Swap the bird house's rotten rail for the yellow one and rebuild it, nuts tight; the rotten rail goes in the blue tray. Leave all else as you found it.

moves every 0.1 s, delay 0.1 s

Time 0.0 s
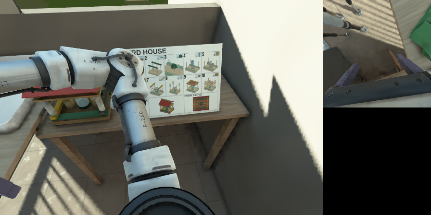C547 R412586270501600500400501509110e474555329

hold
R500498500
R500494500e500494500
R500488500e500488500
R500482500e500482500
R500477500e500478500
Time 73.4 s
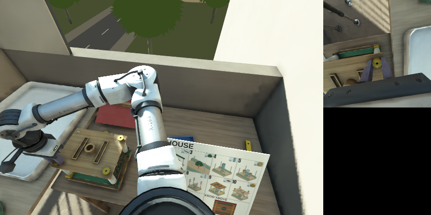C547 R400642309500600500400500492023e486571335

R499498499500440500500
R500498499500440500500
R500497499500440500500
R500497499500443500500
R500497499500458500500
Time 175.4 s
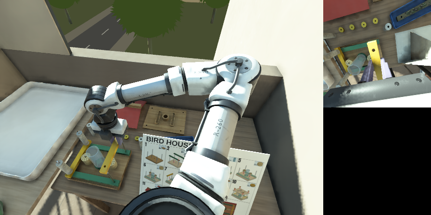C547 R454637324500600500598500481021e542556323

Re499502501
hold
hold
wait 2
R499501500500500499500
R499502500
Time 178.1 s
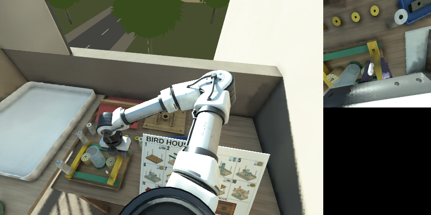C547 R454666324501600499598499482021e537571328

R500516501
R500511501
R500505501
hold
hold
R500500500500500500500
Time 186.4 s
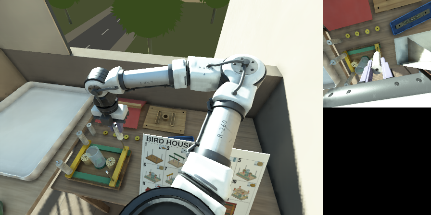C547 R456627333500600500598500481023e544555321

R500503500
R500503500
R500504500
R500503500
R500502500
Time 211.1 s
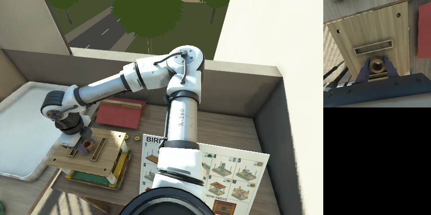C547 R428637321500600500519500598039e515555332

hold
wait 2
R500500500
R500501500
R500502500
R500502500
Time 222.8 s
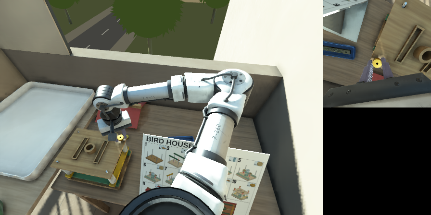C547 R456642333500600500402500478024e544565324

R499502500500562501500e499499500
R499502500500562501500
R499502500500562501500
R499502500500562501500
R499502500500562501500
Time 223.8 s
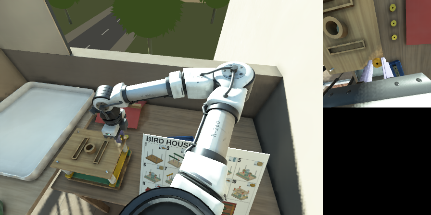C547 R456642333501600499537500593024e543560324

R499502501501562501500
R499502500501562501500
R499502500500562500500
R499502500500562500500
R499502500500562501500
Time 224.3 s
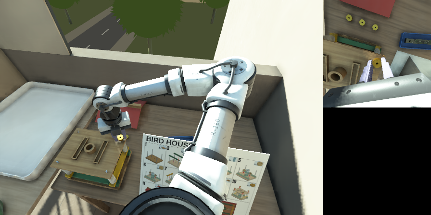C547 R456642333501600500599499511024e541556323

R499502500500562501500e497496500
R499502500500561501500
R499502500500558501510
R499502500500543501509
R499502500500522501500
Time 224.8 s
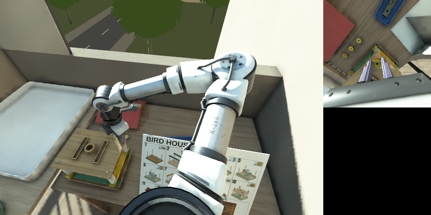C547 R456642333501600500560500420024e540553323

R499502500500488500500
R500502500500458500500
R500500500500442500500
R500500500500439500500
R500500500500439500500
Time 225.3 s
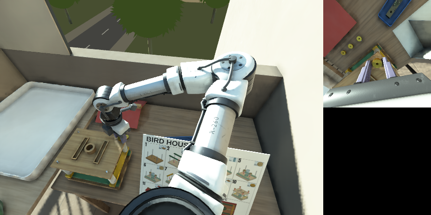C547 R456642333500600500590500457033e541555323

R500500501500439500500
R500499500500439500500
R500499500500439500500
R500500500500438500500
R500500500500438500500
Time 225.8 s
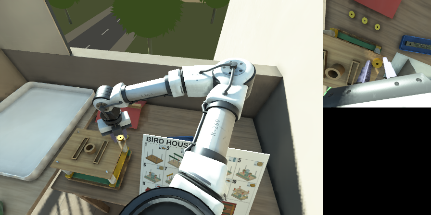C547 R456642333500600500580500560033e543559323

R500500500500439500500
R500500500501439500500
R500500500501439500500
R500500500500439499500
R500500500500439499500
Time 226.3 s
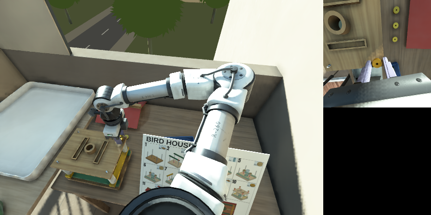C547 R456642333500600500484500599033e544562324

R500500500500439500500
R500500500500439500500
R500500500500439499500
R500500500500438499500
R500500500500438500500
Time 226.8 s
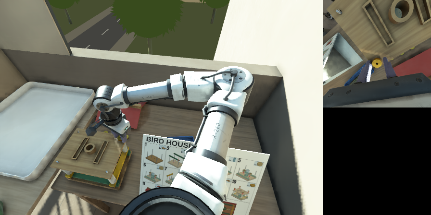C547 R456642333500600500405500533033e544565324

R500500500500439500500
R500499500500439499500e501507501
R500499500500439499500
R500500500500442500484
R500500500500457500500
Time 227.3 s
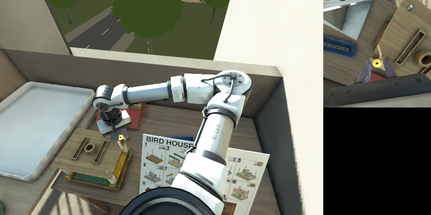C547 R456642333500600500427500432033e545568324

R500500500500475500500
R500500500500490499500
R500500500500497500500
hold
R500500500500500500492
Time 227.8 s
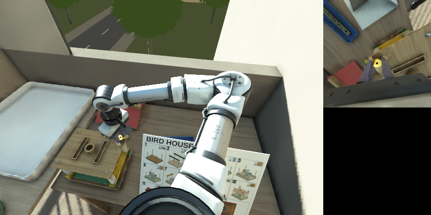C547 R456642333500600500453500412024e545568324

hold
hold
R500501500500524500500
R500501500500548500500
R500501500500561500500
R500501500500561500500
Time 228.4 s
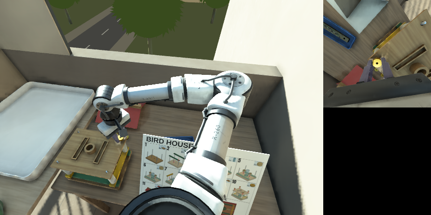C547 R456642333500600500421500439024e544567324

R500501500500561500500
R500501500500561501500
R500501500500562501500
R500501500500561501500
R499501500500561500500
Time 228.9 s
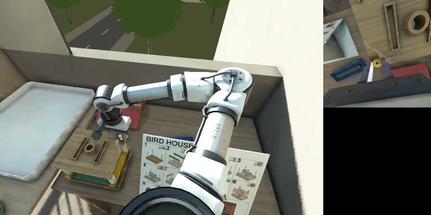C547 R456642333500600500409500542024e544564324

R499500500500561500500e500497500
R499501500500562501500
R499501500500562501500
R499501500500561501500
R499501500500561500500
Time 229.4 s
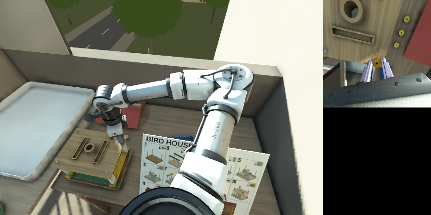C547 R456642333500600499495501600024e543562324

R499501500501561500500
R499501500501561500500
R499501500500561501500
R499501500500561501500e499496499
R499501500500561501500
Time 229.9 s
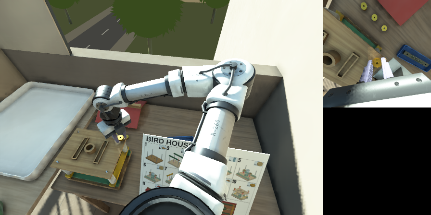C547 R456642333500600500586500551024e542558323

R499501500500562500500
R499501500500562500500
R499501500500561500500
R499501500500561501500
R499501500500558501510e498494499
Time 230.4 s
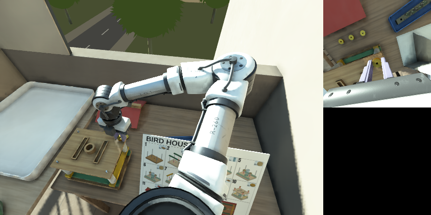C547 R456642333501600500586499448024e541553323

R499501500500543500509
R499500500500521500500
R500500500500487500500
R500500500500457500500
R501500500500442500500
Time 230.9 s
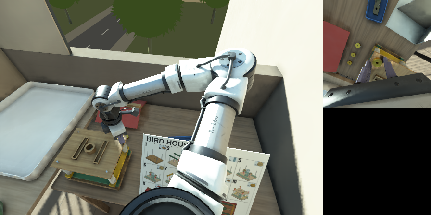C547 R456642333500600500564500423033e541553323

R500500501500439500500
R500500500500439500500
R500500500500438500500
R500500500500438500500
R500500500500439500500
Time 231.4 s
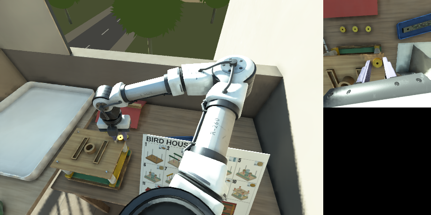C547 R456642333500600500598500521033e542558323

R500500500501439500500
R500500500500439500500
R500500500500439499500
R500500500500439499500
R500500500500438500500
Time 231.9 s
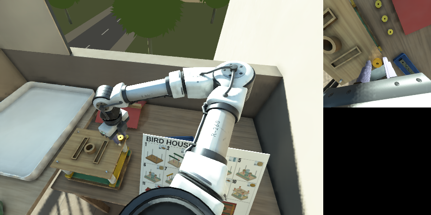C547 R456642333501600500528500596033e543561324

R500500500500439500500
R500500500500439500500
R500500500500439500500
R501500500500439500500
R501500500500439499500
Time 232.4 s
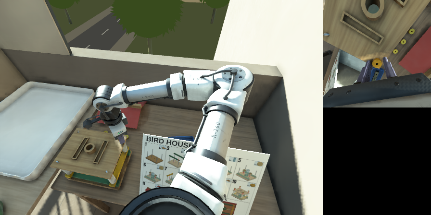C547 R456642333500600500428500569033e544564324

R500500500500438499500
R499500501500438500500
R500500501500439500500
R501500500500439500500
R500500500500439499500
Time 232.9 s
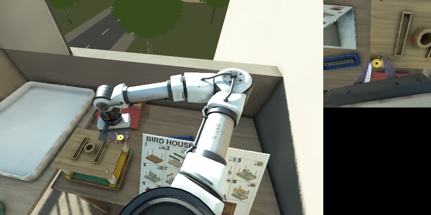C547 R456642333500600500405500468033e545566324

R500500500500442499484
R500500500500457500500
R500501500500475500500
R500501500500490500500
R500500500500497500500
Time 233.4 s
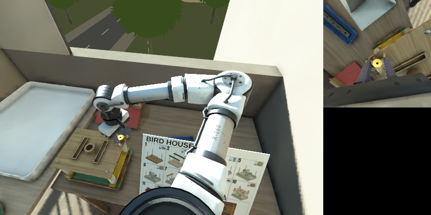C547 R456642333500600500452500412024e544567324

hold
R500500500
R500500500500500500492
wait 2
R500500500500524500500
R500500500500549500500
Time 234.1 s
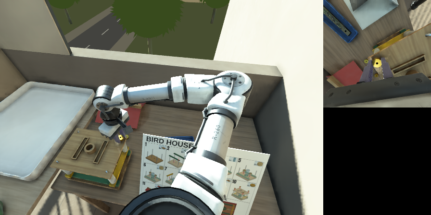C547 R456642333500600500444500417024e545567324

R500500500500561500500e501499500
R500500500500561500500
R500500500500561501500
R500500500500561501500
R500500500500561501500
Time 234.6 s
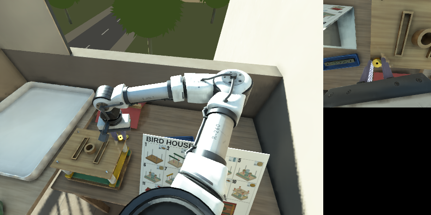C547 R456642333500600500401500511024e544566324

R500500500500561500500
R499500500500561500504
R499500500500562500500
R499500500500562501500
R499500500500561501500
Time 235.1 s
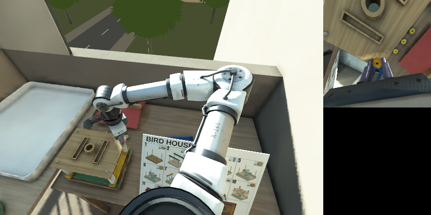C547 R456642333500600500463500593023e543563324

R499500500500561501500
R499500500500561500500e499497500
R499500500500561500500
R499500500500561501500
R499500500501561501500
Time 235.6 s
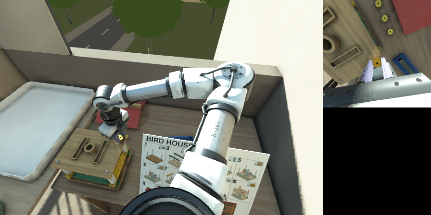C547 R456642333500600500565500576023e543560324

R499500500500562500500
R499500500500562500500
R499500500500561501500
R499500500500561501500
R499500500500561500500
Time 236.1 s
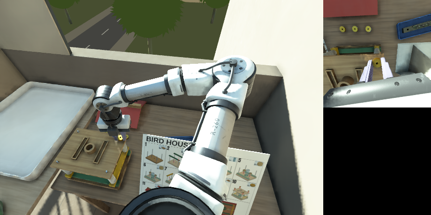C547 R456642333500600500598500478023e542556323

R499500500500561500500e498494500
R499500500500558501510
R499500500500543501500
R499500500500521500500
R499500500500487500500
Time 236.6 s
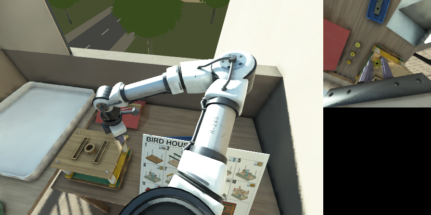C547 R456642333500600500551500414033e540553323

R500500500500457500500
R501500500500442500500
R501500500501439500500
R501500501501439500500
R500500500500439500500
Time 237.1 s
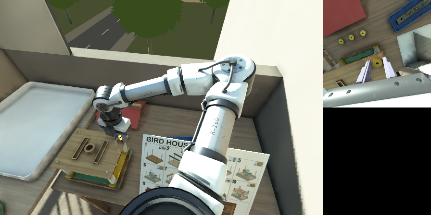C547 R456642333500600500599500488033e542557323

R500500500500439499500
R500500500500438499500
R500500500500438500500
R500501500500439500500
R500501500500439500500
